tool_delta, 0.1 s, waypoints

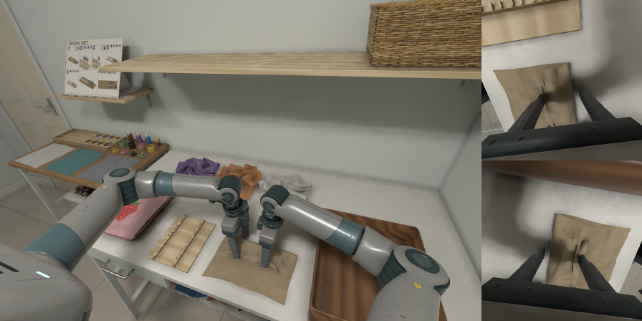R 50 717 496, -8 100 3, -37 0 -93, 86. L -44 717 535, 8 100 -4, 37 1 93, 86. Base. Camera 1533, -4 54 84, 100 7 0

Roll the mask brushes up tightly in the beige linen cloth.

R500497500499500500501 L500503500499501500501 B500500500
